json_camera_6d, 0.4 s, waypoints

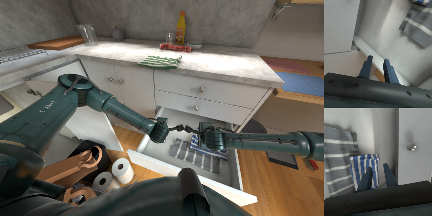R 200 130 576, 9 10 99, 11 -99 9, 28. L 6 110 597, 8 11 99, -10 99 -10, 28. Base. Head 12 42. Camera 1142, 0 -74 -67
{"right": {"position": [0.200, 0.130, 0.576], "rotation": [-0.990, -0.098, 0.101, 0.107, -0.990, 0.094], "gripper": 0.028}, "left": {"position": [0.006, 0.110, 0.597], "rotation": [0.992, 0.090, -0.091, -0.098, 0.990, -0.097], "gripper": 0.028}, "base": [0.000, 0.000, 0.000], "head": [0.209, 0.733]}

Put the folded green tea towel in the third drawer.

{"right": {"position": [0.180, 0.102, 0.569], "rotation": [-0.987, -0.108, 0.123, 0.107, -0.994, -0.007], "gripper": 0.044}, "left": {"position": [-0.012, 0.079, 0.593], "rotation": [0.989, 0.099, -0.114, -0.099, 0.995, 0.005], "gripper": 0.044}, "base": [0.000, 0.000, 0.000], "head": [0.211, 0.733]}
